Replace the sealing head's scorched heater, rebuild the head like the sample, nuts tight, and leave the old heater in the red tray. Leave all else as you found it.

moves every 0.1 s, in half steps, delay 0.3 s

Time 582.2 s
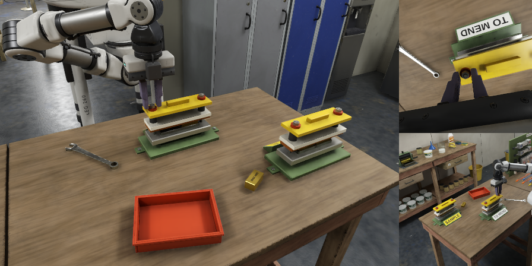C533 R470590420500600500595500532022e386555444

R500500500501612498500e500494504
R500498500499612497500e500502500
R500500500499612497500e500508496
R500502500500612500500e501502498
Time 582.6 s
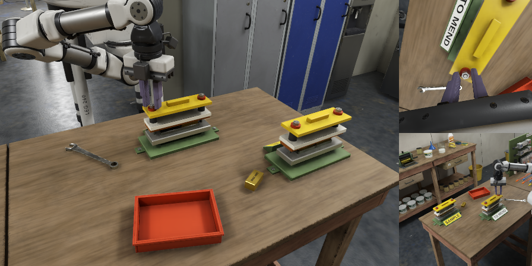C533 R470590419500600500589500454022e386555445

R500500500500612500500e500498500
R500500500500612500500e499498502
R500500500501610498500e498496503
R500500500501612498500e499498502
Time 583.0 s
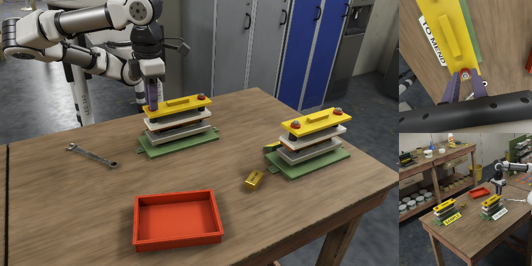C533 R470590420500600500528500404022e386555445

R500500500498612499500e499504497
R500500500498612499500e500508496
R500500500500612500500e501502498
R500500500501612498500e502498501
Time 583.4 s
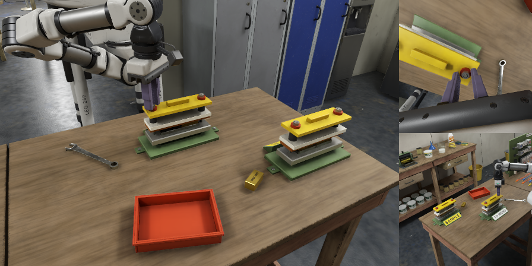C533 R470590420500600500450500413022e386554445

R500500500501612498500e501496503
R500500500500612500500e501496503
R500500500500612500500e502496501
R500500500500612500500e499504497
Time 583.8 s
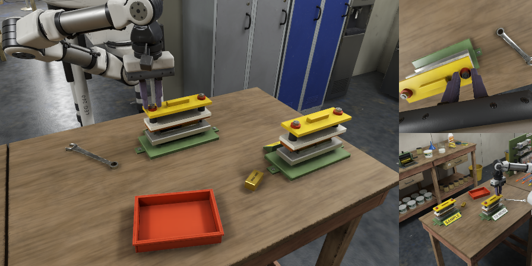C533 R470590420500600500403500476022e386555445

R500500500499604497500e499504497
R500500500500566500500
R500500500500526500500e500500500
R500500500
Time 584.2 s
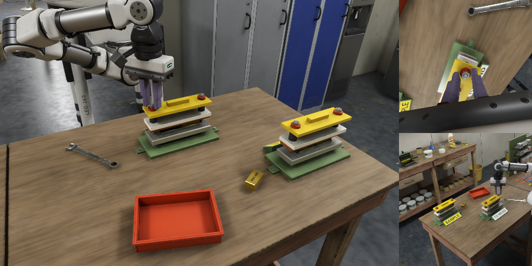C533 R470590420500600500415500553022e386554445

hold
R500500500500500500486
hold
R500500500
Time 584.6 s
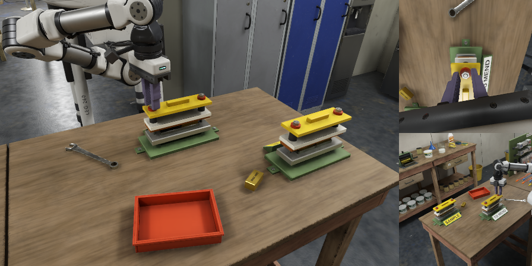C533 R470590420500600500435500576022e386555445

hold
hold
hold
hold
hold
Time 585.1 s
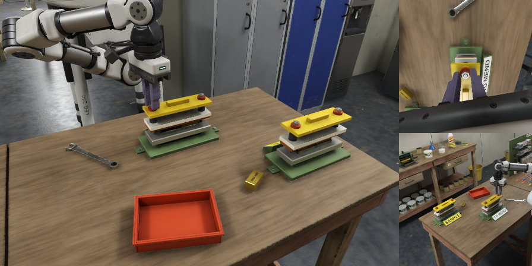C533 R470590420500600500435500576014e386555445

R500500500500492500500
R500500500500456500500
R500500500500416500500
R500500500500394500500
R500500500499390502500e507532476
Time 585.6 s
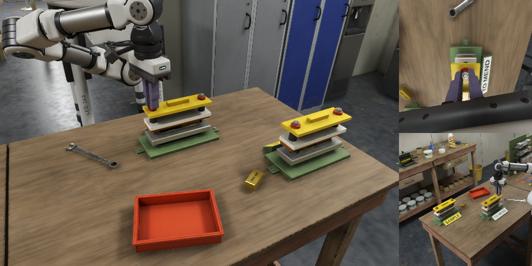C533 R470590420500600500433500575013e386555445

R500500500499390502500e504508493
R500500500499390502500e502504497
R500500500502390501500e500500500
R500500500501390503500e501494503
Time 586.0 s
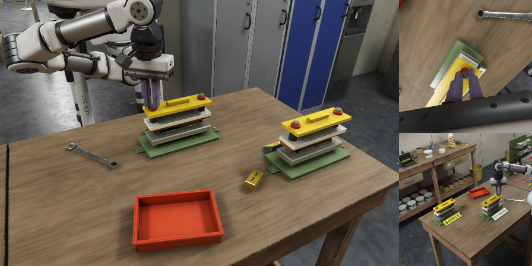C533 R470590420500600500401500516013e387563439

R500500500499390502500e500500500
R500500500500388500500e500500500
R500500500500388500500e498496503
R500500500500390500500e501502498
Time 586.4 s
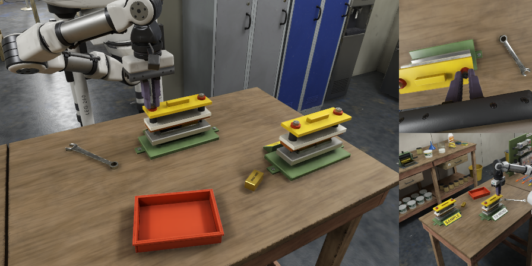C533 R470590420500600500419500441013e387563439

R500500500499390502500e501502498
R500500500499390502500e501496503
R500500500499390502500e503500499
R500500500501390503500e501500498
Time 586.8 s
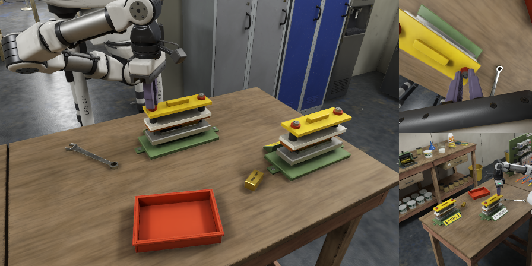C533 R470590420500600500486500401013e387563439

R500500500501388503500e501494503
R500500500502388501500e501502498
R500500500502390501500e501502498
R500500500500390500500e499496502
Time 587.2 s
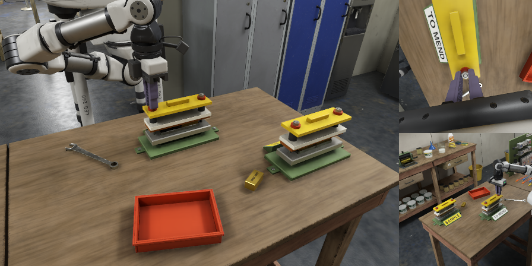C533 R470590420500600500561500421013e387563439

R500500500499390502500e501502498
R500500500499390502500e500500500
R500500500499390502500e501494503
R500500500501390503500e501502498
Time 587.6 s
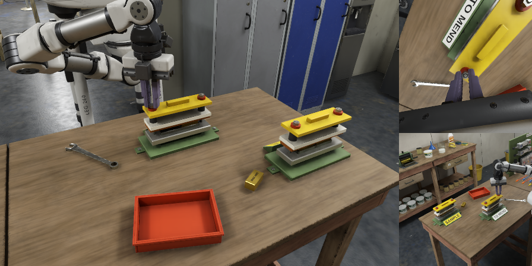C533 R470590419500600500599500488013e387563439

R500500500501388503500
R500500500500396500500e510530480
R500500500500434500500
R500500500500474500500
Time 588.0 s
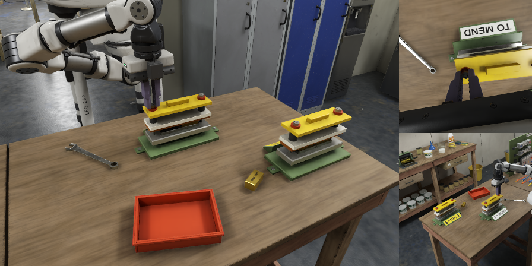C533 R470590420500600500578500562013e387563439

hold
hold
R500500500500500500510
R498500499500500500509
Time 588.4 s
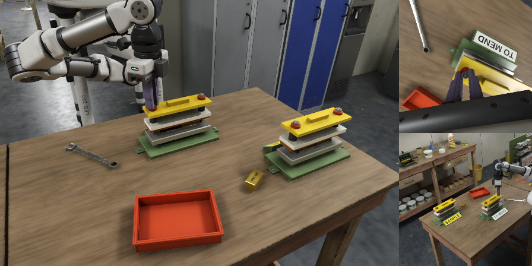C533 R470590420500600500539500592013e389568436

hold
hold
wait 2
R502500501500508500500
R502500501500546500500e493468519
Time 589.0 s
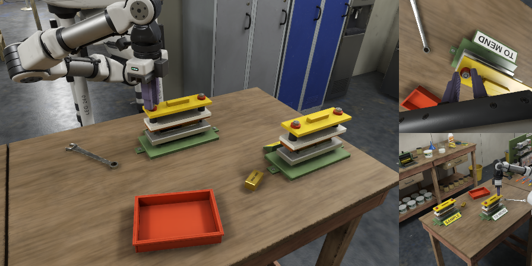C533 R470590419500600500538500592022e389568436

R500500500500588500500
R499498502500612500500
R500500500501616498500
R500500500499616497500e496466526
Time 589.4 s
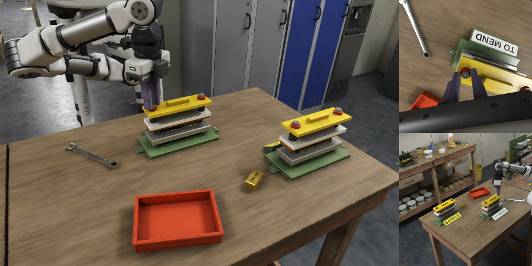C533 R470590419500600500557500582022e388565437

R500500500498616499500e498486511
R500500500500616500500e501496503
R500500500501616498500e500498500
R500500500501616498500e499504497
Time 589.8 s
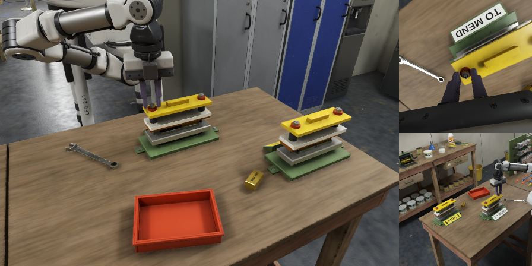C533 R470590420500600500599500513022e386555444

R500500500500616500500e500494504
R500500500500616500500e500492507
R500498500498616499500e499498502
R500500500498614499500e498506496
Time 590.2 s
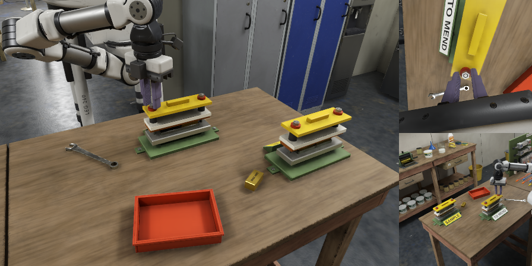C533 R470590420500600500576500435022e386555444

R500502500498614499500e500500500
R500500500501616498500e499498502
R500498500501616498500e500500500
R500500500501616498500e499504497
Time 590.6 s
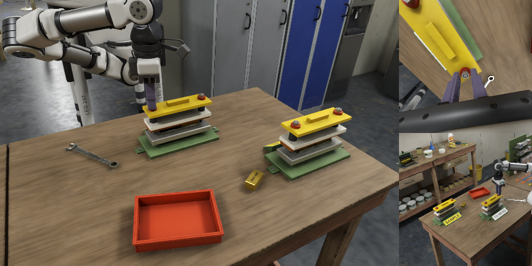C533 R470590420500600500503500400022e386554445

R500502500500616500500e500502500
R500500500500616500500e500500500
R500500500498608499500e500506496
R500500500498570499500e500510493
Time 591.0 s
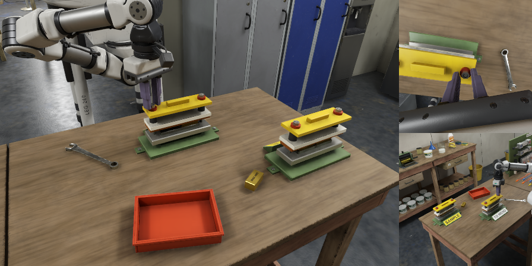C533 R470590420500600500428500431022e386554445

R500500500500528500500
hold
hold
R500500500500498500487
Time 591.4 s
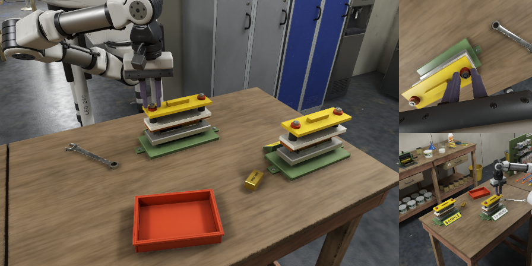C533 R470590420500600500401500485022e386555444

hold
R500500500500500500500
hold
hold
hold
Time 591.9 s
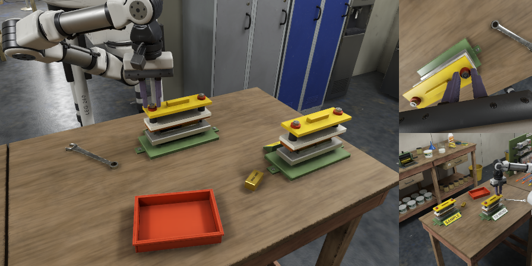C533 R470590420500600500401500485022e386555444

R500500500500492500500
R500500500500454500500
R500500500500412500500
R500500500500390500500
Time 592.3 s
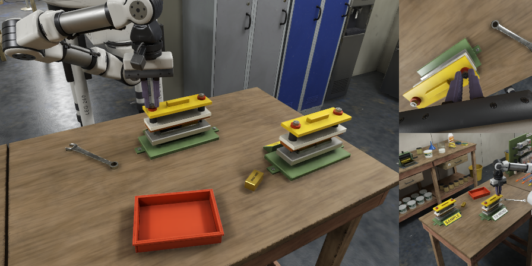C533 R470590420500600500401500486013e386555444

R500500500499386502500e507528481
R500500500499384502500e501502498
R500500500501384503500e499490506
R500500500502384501500e501494503
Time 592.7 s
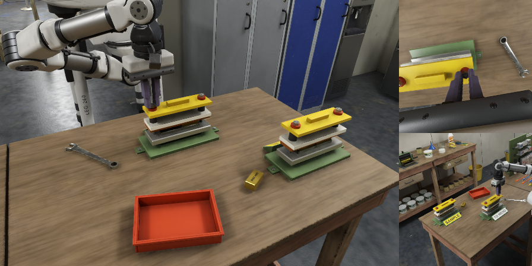C533 R470590420500600500421500438013e387563439

R500500500502384501500e500498500
R500500500500384500500e501502498
R500500500499384502500e501502498
R500500500499384502500e500500500
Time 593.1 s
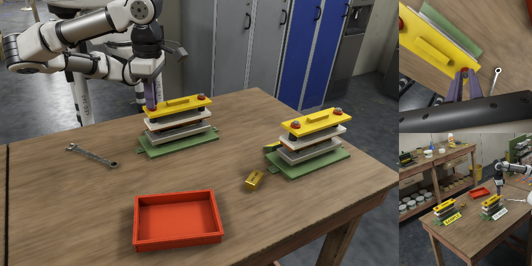C533 R470590420500600500493500400013e387563439

R500500500500384500500e498496503
R500500500502384501500e501502498
R500500500501384503500e502504497
R500500500499384502500e500500500
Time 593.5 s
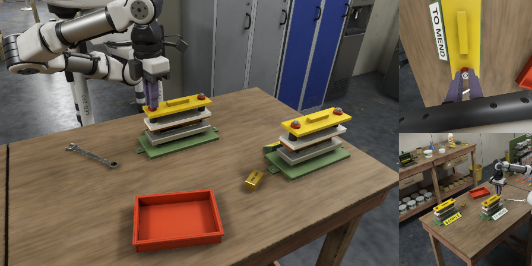C533 R470590420500600500569500428013e387563439

R500500500500384500500e498496503
R500500500500384500500e501502498
R500500500499384502500e501502498
R500500500499384502500e505516489
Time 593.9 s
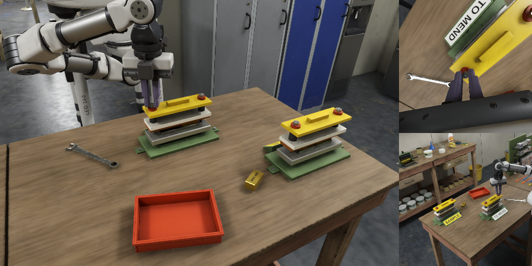C533 R470590420500600500600500503013e388563439

R500500500499392502500
R500500500501430503500
hold
R500500500500496500500
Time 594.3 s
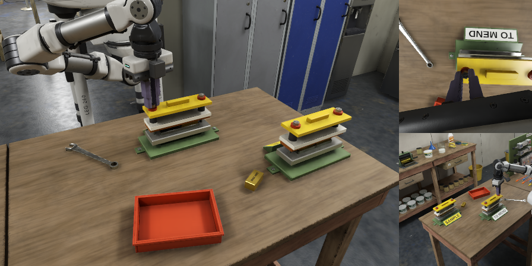C533 R470590420500600500565500576013e388565438

hold
R500500500500500500510
R500500500500500500509
hold
hold
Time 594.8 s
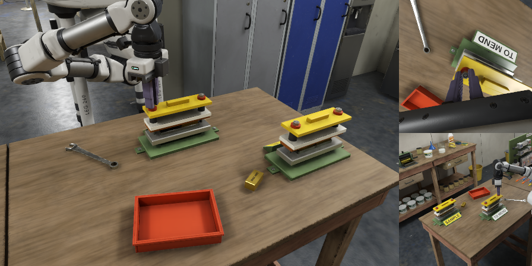C533 R470590420500600500539500592013e389568435

hold
hold
R500500500500508500500
R500500500500546500500e491472518
R500500500500588500500
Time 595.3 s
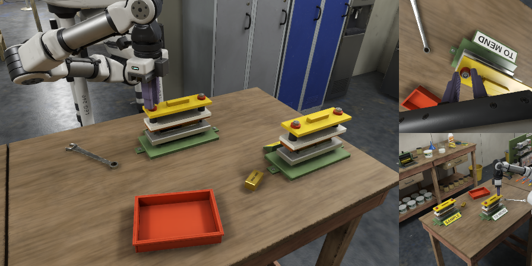C533 R470590420500600500539500592022e389568435

R500500500501610498500
R500500500499616497500e488446539
R500500500498616499500
R499500502500616500500e497468524
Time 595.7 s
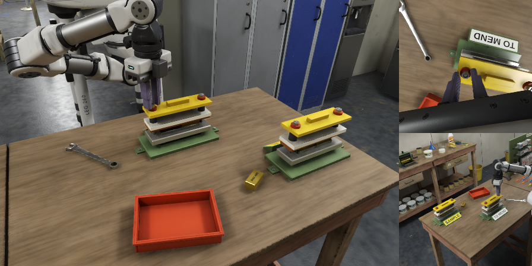C533 R470590420499600500566500576022e388563438

R500500500501616498500e500496504
R501500498499616497500e499508495
R500498500498616499500e498500499
R499500502500616500500e499498502
